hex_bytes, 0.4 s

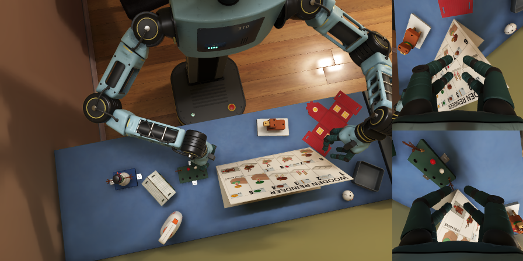R 37 1018 83, 18 98 -11, 45 2 89, 21, tips 19 -18 131, 19 19 132, -19 19 131, -19 -19 131. L 459 898 104, -19 96 -20, 67 -3 -74, 17, tips 18 17 131, 19 -16 131, -19 -17 131, -19 16 131. Base. Camera 1869, 0 98 18, 100 0 0

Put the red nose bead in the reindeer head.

9295AB9B680677692AD2A8007EB80D80080080080081280D8007EE80D7FC7FE800800800800D96800800800800800800800800800800800800800800800
